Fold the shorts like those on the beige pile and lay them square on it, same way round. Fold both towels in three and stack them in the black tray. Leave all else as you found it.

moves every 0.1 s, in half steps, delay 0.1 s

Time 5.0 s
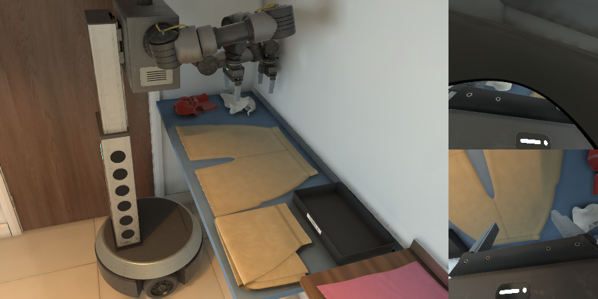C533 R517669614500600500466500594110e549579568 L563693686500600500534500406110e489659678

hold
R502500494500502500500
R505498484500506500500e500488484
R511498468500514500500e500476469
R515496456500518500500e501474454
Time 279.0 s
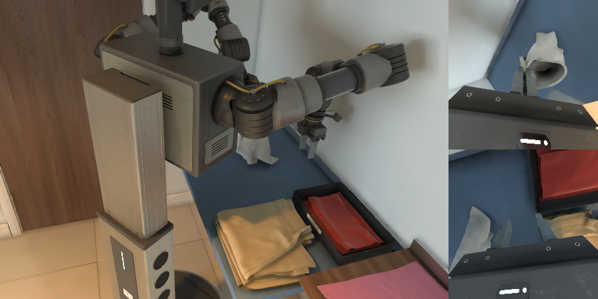C533 R582682528500600500533500406050e608581483 L536660571541582540442557442004e490562584

hold
hold
hold
hold
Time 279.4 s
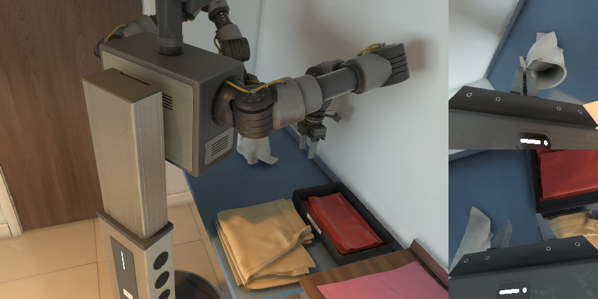C533 R582682528500600500533500406050e608581483 L536660571541582540442557442004e490562584

hold
hold
hold
hold
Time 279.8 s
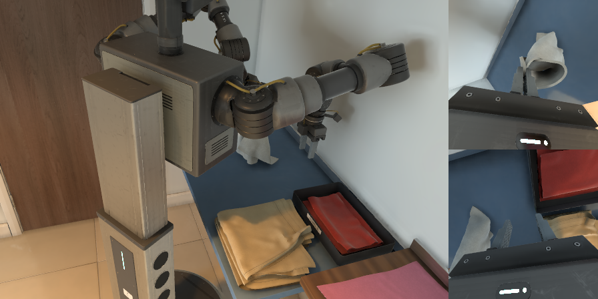C533 R582682528500600500533500406050e608581483 L536660571541582540442557442004e490562584

L495504503
L489508507
L486516511
L483520515499498502500
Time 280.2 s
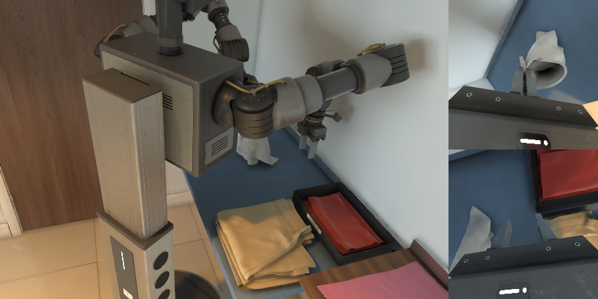C533 R582682528500600500533500406050e608581483 L535661572541582540442557442004e490562584

L478524518499496502500
L472528521
L471530523499498502500
L473530524499498502500e492518519
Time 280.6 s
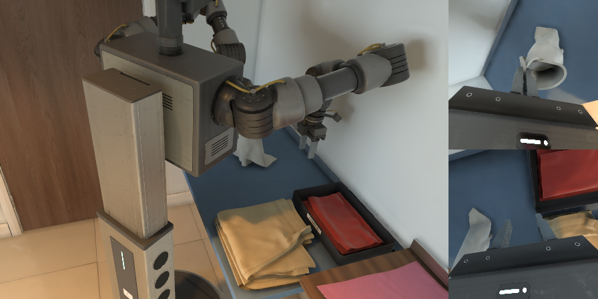C533 R582682528500600500533500406050e608581483 L531666576539583541443557441004e489566588

L473530524499496502500
L472530521499496502500
L472530521
L473530524497498503500
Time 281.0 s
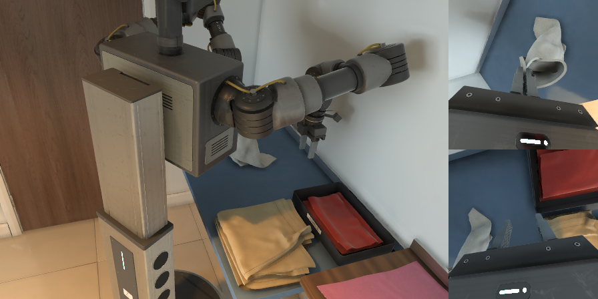C533 R582682528500600500533500406050e608581483 L525672580538583541444556439004e488570592

L473530524497496503500
L473530524
L473530524499496502500
L473530524
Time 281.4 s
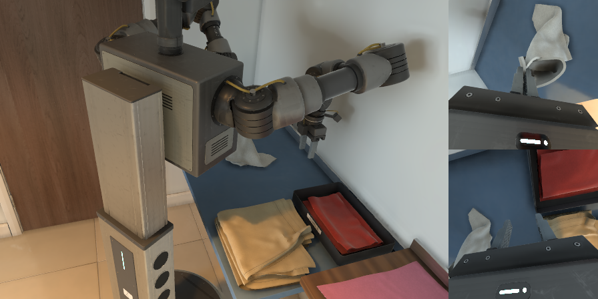C533 R582682528500600500533500406050e608581483 L520679585536584541444554437004e485575598

L473530524497496503500
L473530524
L471530526497496503500
L473530524
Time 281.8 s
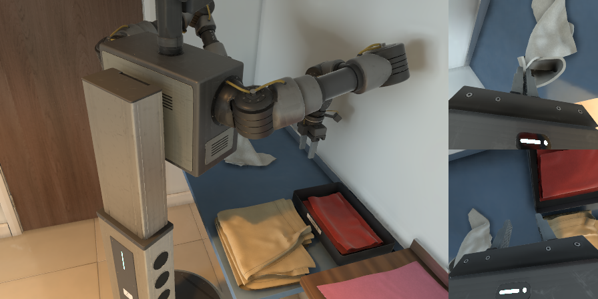C533 R582682528500600500533500406050e608581483 L514685590534585540445552435004e480581603

L475530524497496500500e464536535
L474530525497496500500e454542540
L474530525497496503500e454544537
L474530525497496503500
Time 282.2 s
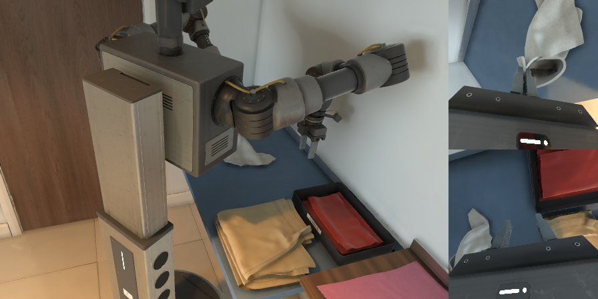C533 R582682528500600500533500406050e608581483 L509691595532586540446551433004e474588610

L477530525e458542530
L477530525497496500500e447548534
L476532527
L477532528497496500500
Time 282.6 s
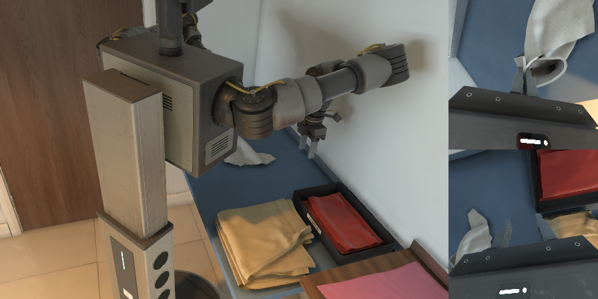C533 R582682528500600500533500406050e608581483 L505697600530587539447549431004e465597616

L477532528
L477532525499498502500e451536519
L479532526499498502500e440548520
L480532525499496502500
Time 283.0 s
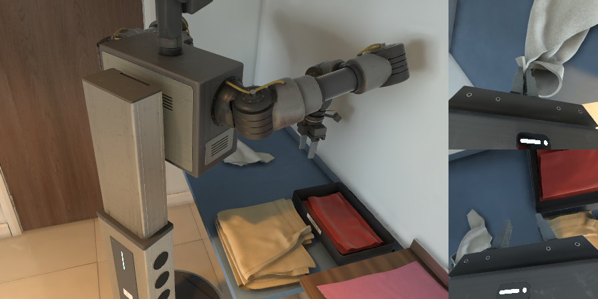C533 R582682528500600500533500406050e608581483 L500703606528588539448548430004e455604621

L481528523
L485524519497498500500
L490518515
L492512509
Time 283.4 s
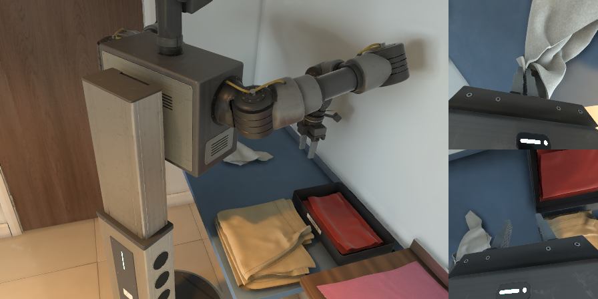C533 R582682528500600500533500406050e608581483 L497709611527588539449547428004e446611623

L495506506
hold
hold
hold
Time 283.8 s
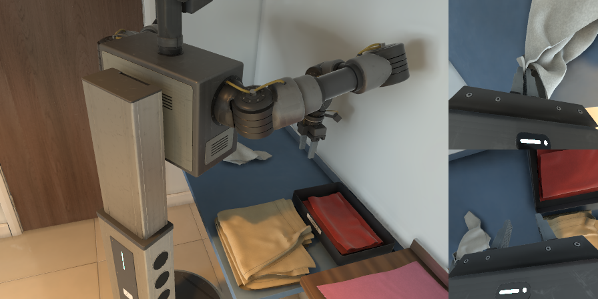C533 R582682528500600500533500406050e608581483 L496710612527588538449547428004e443612624

R498500506500498500500 L500502500500498500510
R493500515500496500500 L500504500500498500513
R490502525500494500500 L498506499
R486504533500492500500 L498506499499500502528
R483508540500490500500 L497506497
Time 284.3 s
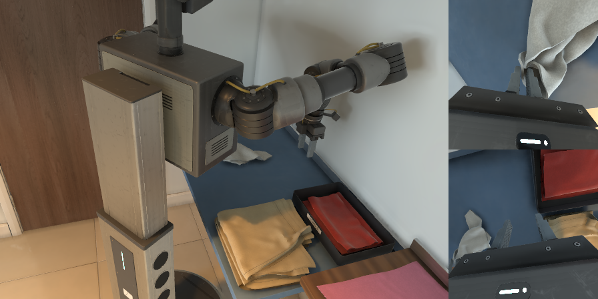C533 R581683531500600500535500406050e607581486 L496711612527588539450547428017e443613624

R480510543500488500500 L498504496500500500515
R479512548502488501500 L497500495
R481512549502488501497 L495496493500500500503
R481514549500488500500 L492484491
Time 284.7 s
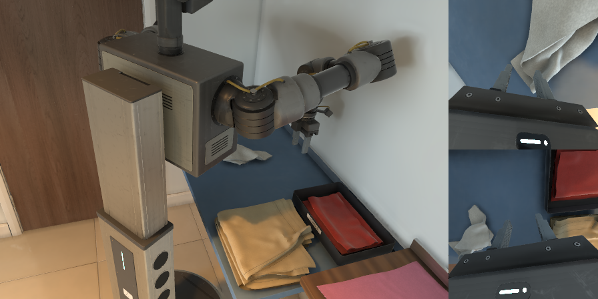C533 R578684539500600500543500409050e604583494 L496712611527588539450547427046e443613624

R481516546500488500496 L490470487
R480516543500488500500 L488460483
R481516539501490498500 L487454481500500500504
R484518536501490498500 L487450481
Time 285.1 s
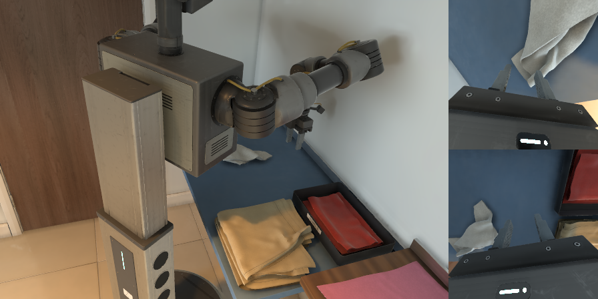C533 R574688549500600499550500413046e599586503 L494707609527588538450547427049e444610624

R485518537502490501500e475508534 L490450484
R485522537502490501500e475512534 L494452485497500500500
R484522539502490501497 L497456487491502498503
R483524537502490501500 L500458490483502496500
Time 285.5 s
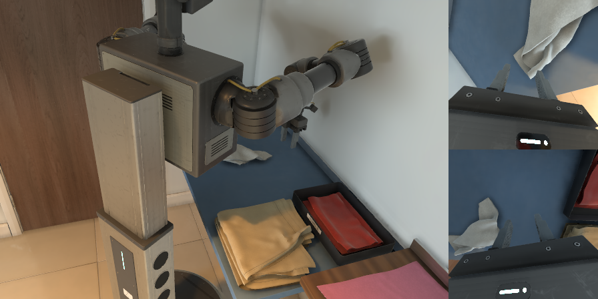C533 R571691556500600500556500417046e594588510 L492697605527588538450547427053e446602624

R483524540503490500500 L502462491477502494500
R483524537503492500500 L502464491475502493500e419476511
R484524536502492501500 L503464490474502491500e418478508
R485524534502492501500 L506466489472502493500
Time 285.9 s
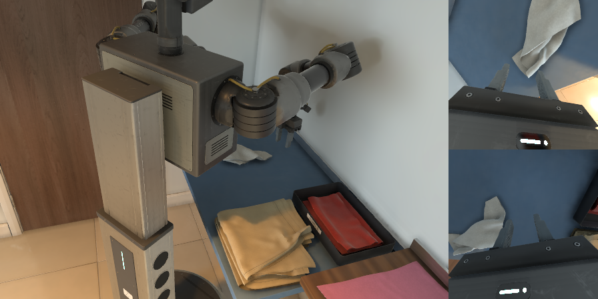C533 R568696564499600501561501421043e589593516 L492689603531592525450538422056e434596626

R487526536502492501500 L508466491471502492503
R485526534502492501500 L506468492472504493500
R486526533503492500500 L506466492472504490500
R486526530503492500500 L506468492474502491500
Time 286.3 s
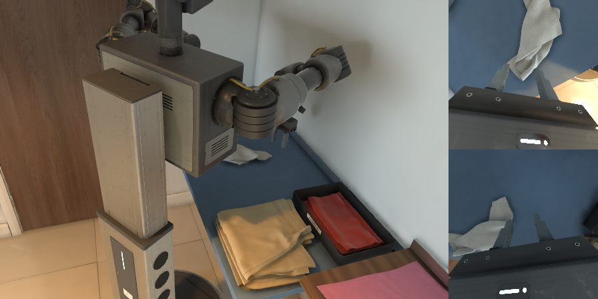C533 R565701571498600501565502424043e584598522 L493682601536593507450525417059e420594627

R487528528502492501500 L506468492474502491500
R487528528502492501500 L508470494474502491500
R490528528503492503500 L509472495474502491500
R490524525504492501500 L509478495475502493500
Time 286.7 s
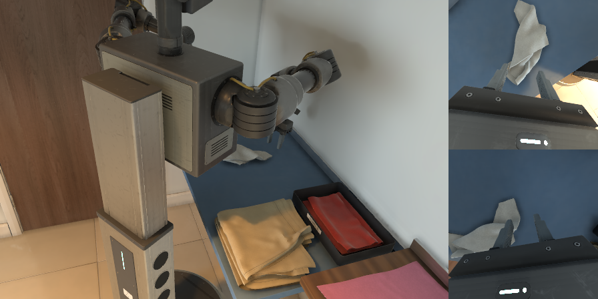C533 R562707577497600502570503428043e579603526 L494676600541590489450513414059e410594626

R492522519502494501500 L510482498478502495500
R494518513 L508486499483502496500
R495514509500496500500 L507488498488502496500
hold
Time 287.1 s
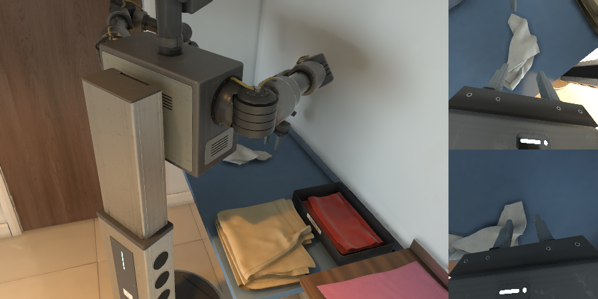C533 R560711581496600503572505431043e575607529 L496672599544586475449502414059e406595626

hold
hold
R502504501
R502512504
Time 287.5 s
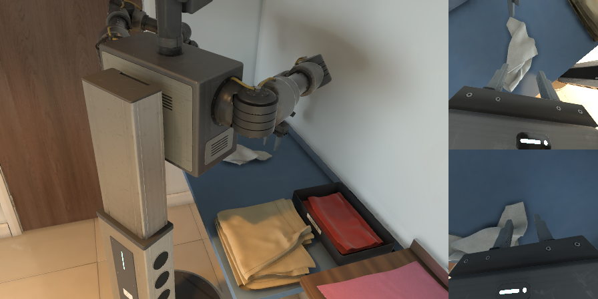C533 R560713582496600503573505432043e574608529 L497671599545585473449500414059e406595626

R499526507e492532501
R498538509
R500544510502498501500
R501542508 L500498500
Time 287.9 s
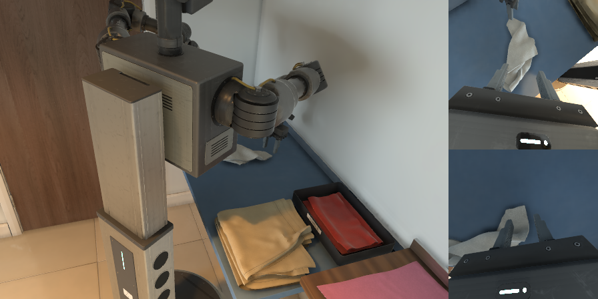C533 R560718583496600503573505432043e572613530 L497671599545585473449500414059e406595626

R501532506
R499520504
R500508503
hold
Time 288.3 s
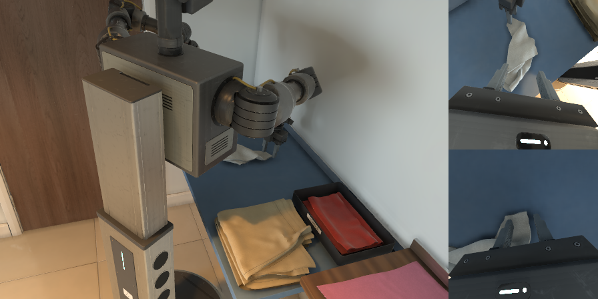C533 R560724585496600504574506433043e569618531 L497671599545585473449500414059e406595626

hold
hold
R500502500
R500504500
R500506500
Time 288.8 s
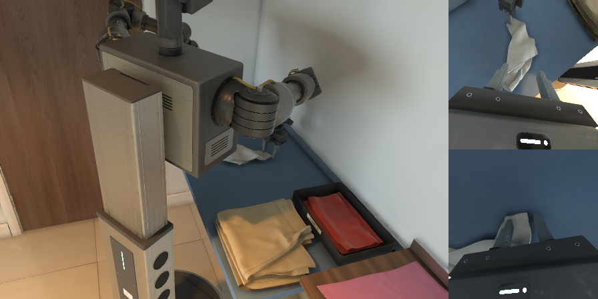C533 R560724585496600504574506433043e569619531 L497671599545585473449500414059e406595626

R500508500
R500508500
R501508498
R501506498
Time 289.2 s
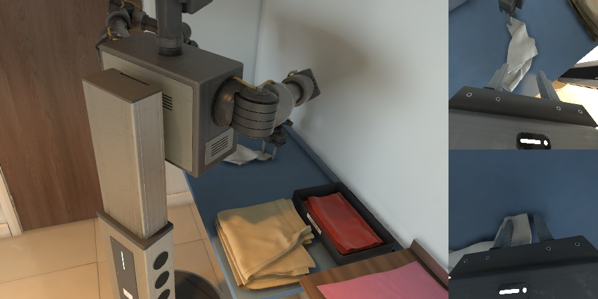C533 R560726585496600504574506433043e568620531 L497671599545585473449500414059e406595626

R500508500
R500508500
R500508500
R500500500
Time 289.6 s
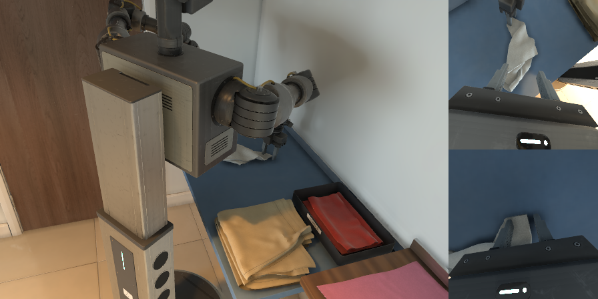C533 R560727585496600504574506433043e568621531 L496671599545585473449500414059e406595626

hold
R500500500
hold
hold
hold
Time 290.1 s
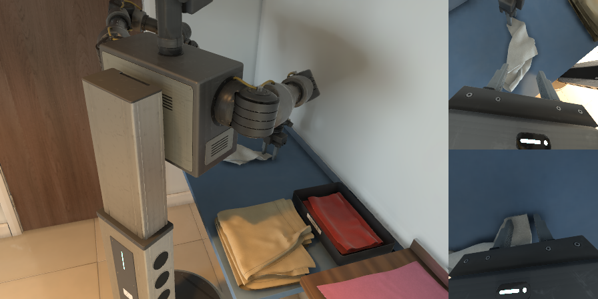C533 R560726585496600504574506433043e568621531 L497671599545585473449500414059e406595626

hold
R500504500
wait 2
R498504499500500500497
R497504500
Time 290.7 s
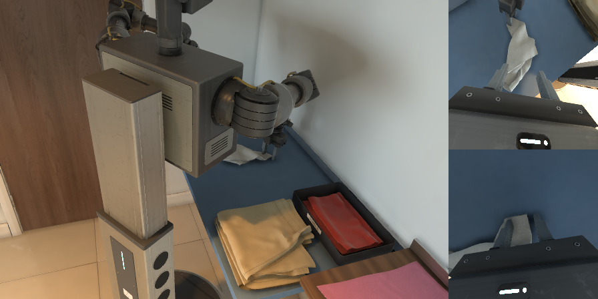C533 R560727585496600504574506433043e568621531 L496671599545585473449500414059e406595626

R497504500500500500492
R497504500
R499504502498500499495
R496504502
